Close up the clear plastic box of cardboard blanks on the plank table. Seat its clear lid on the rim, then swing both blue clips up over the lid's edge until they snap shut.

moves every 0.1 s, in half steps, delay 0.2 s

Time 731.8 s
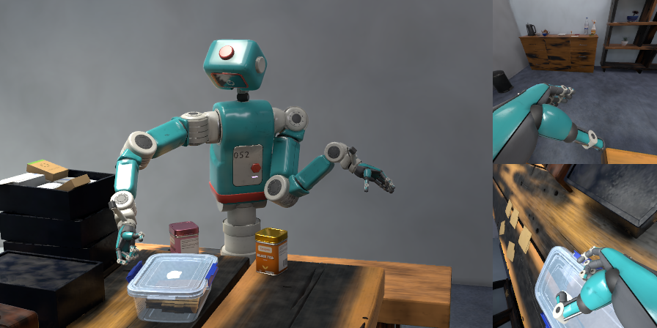C512 R432639660562511422445577467031t510503572i510559573m504529549r494526544l486526539e426596741 L588626739518563425403499476063t510508581i514431582m503430583r492430580l481431568e524636776

R525474478524526551500e553488468
R511474499535518556500e542490476
R491472518546510560500e530486485
R484474531556502557500e526490489
R487478540559494546500e521490489
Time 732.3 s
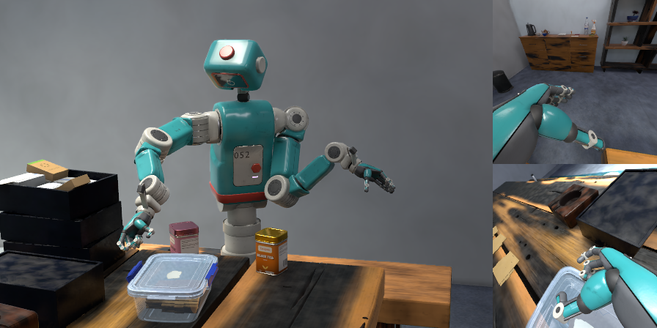C512 R435632652530547417411544492031t510503572i510559573m504529549r494526544l486526539e437592734 L588626739518563425403499476063t510508581i514431582m503430583r492430580l481431568e524636776

R495484547562490533500e519494493
R501484551559488524500e518492491
R507488548552488514500e518494491
R508490538540490509500e519498493
R508494529529492503500e514502497
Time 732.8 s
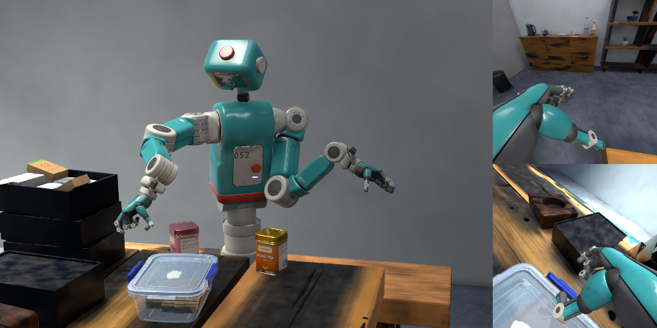C512 R433629663513589456401514499031t510503572i510559573m504529549r494526544l486526539e440589732 L588626739518563425403499476063t510508581i514431582m503430583r492430580l481431568e524636776

R505496518514494502500
R501496511504498500500
hold
hold
hold
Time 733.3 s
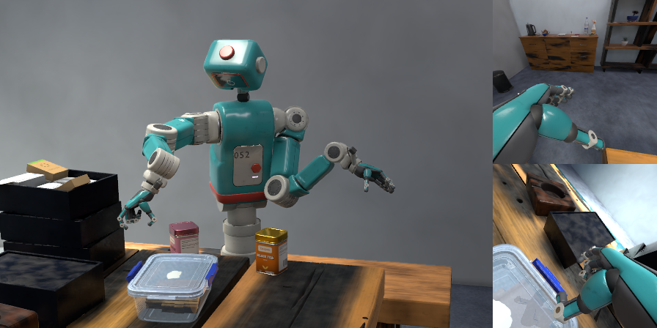C512 R434628668512596473401512497031t510503572i510559573m504529549r494526544l486526539e442588732 L588626739518563425403499476063t510508581i514431582m503430583r492430580l481431568e524636776

hold
hold
R502498508
hold
R501498506
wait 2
L501500502
R501508506e505512497 L501508502e514518511
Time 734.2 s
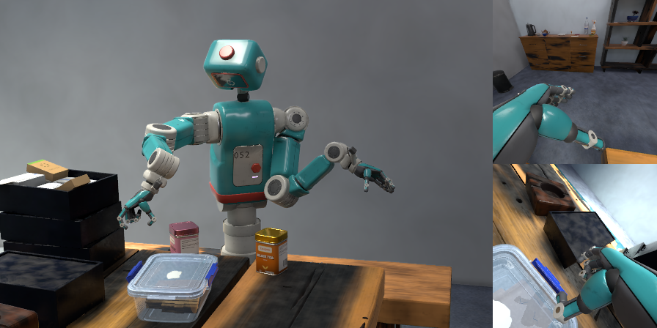C512 R434628668512595473401512497031t510503572i510559573m504529549r494526544l486526539e441588732 L588626739518563425403499476063t510508581i514431582m503430583r492430580l481431568e524636776

R501524506e503530496 L501524502e533546526
R503540505e500546496 L502542504e543566536
R503550505e500554496 L502552504e546570542
R502552504e500554496 L501554502500500500500e546564542
R500546504e500552496 L502548504e545556535
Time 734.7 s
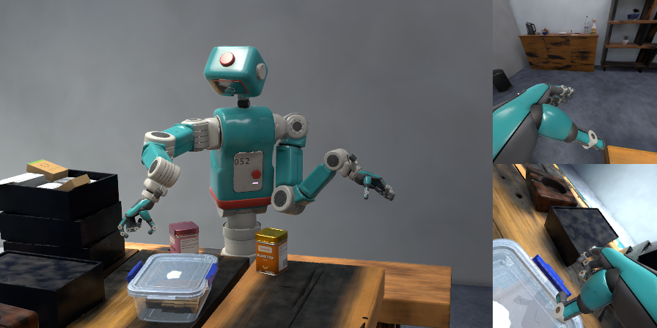C512 R434635668512595473401512497031t510503572i510559573m504529549r494526544l486526539e441593732 L588632739518563425403499476063t510508581i514431582m503430583r492430580l481431568e529644781

R501540506e498548496 L502542504e548550532
R501534506e496544497 L502536504e554544531
R501520506e496538497 L501524502e565536525
Le556516521
hold
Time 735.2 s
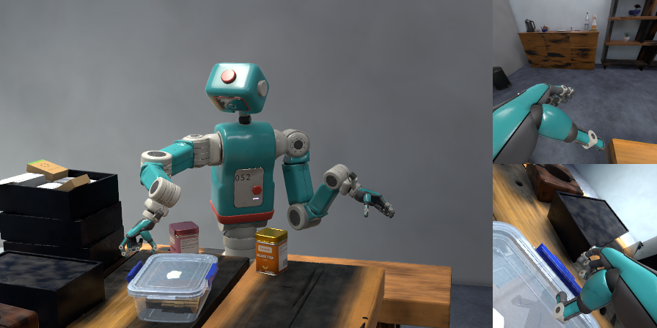C512 R434646668512595473401512497031t510503572i510559573m504529549r494526544l486526539e438606731 L588644739518564425403499476063t510508581i514431582m503430583r492430580l481431568e541659792

L500498504
hold
hold
R502510504
R502518504
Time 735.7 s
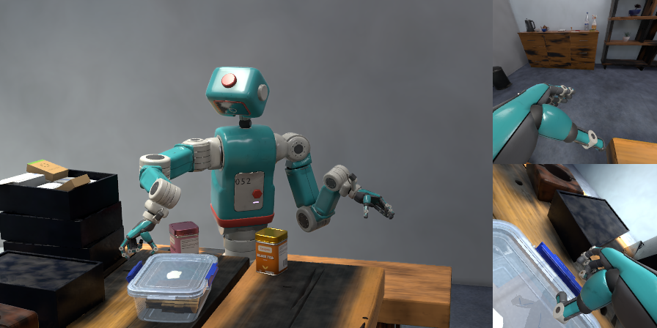C512 R434647668512595473401512497031t510503572i510559573m504529549r494526544l486526539e437608731 L588644739518563425403499476063t510508581i514431582m503430583r492430580l481431568e548661795

R501522502
R501522502
R500522504
R502522504t500504500i500495500
R502514504t500505500
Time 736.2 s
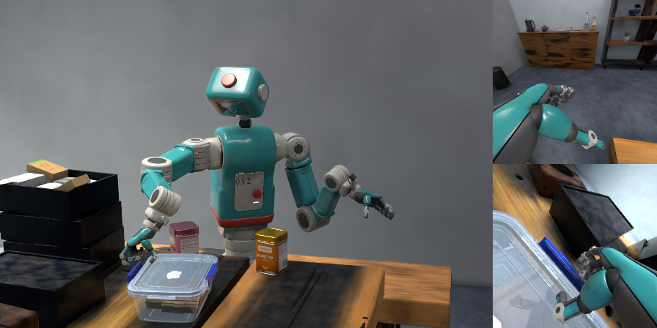C512 R434651668512595473401512497031t510503572i510559573m504529549r494526544l486526539e438610731 L588644739518564425403499476063t510508581i514431582m503430583r492430580l481431568e548661794

R502506504
Rt501504500i500500499
Rt501503500
Ri500501500m500500501
Rt500502500
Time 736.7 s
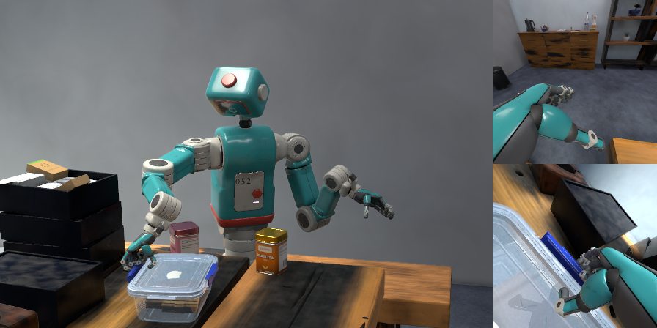C512 R434655668512595473401512497024t510508572i510555573m504529548r494526544l486526539e439612731 L588644739518563425403499476063t510508581i514431582m503430583r492430580l481431568e548661794

Rt500502500
R500500504499500503500t500502500
R500500504500500504500t499501499i500496499
R500498504502500508500t501510498i502486496m500500499r500500498l500500499
R500498504501500511500t502521493i504477490m500500498l500500498
